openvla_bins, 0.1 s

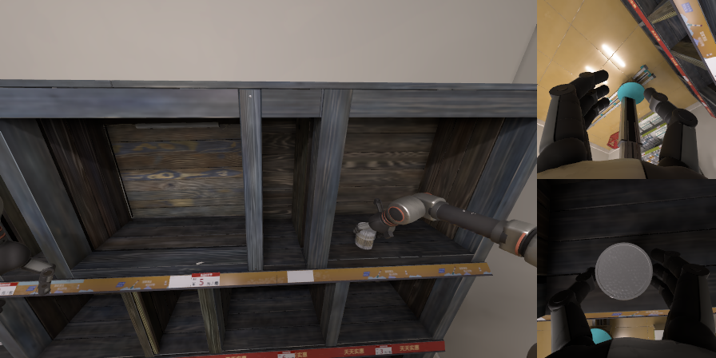R 427 221 770, -3 52 85, 100 -2 5, 79, tips 0 -51 145, 23 42 147, 0 45 147, -23 42 147. L -566 272 407, 0 94 35, 73 -24 64, 51, tips 0 35 145, 23 -34 147, 0 -33 147, -23 -33 147. Base. Head -26 20. Camera 550, 0 -94 -34

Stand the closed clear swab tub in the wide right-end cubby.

128 128 128 128 128 128 190 128 129 128 128 128 128 128 128 128 128 128 128 128 128 128 128 128 128 101 128 128 128 128 128 128 128 128 128 128 128 128 128 128 128 128 128
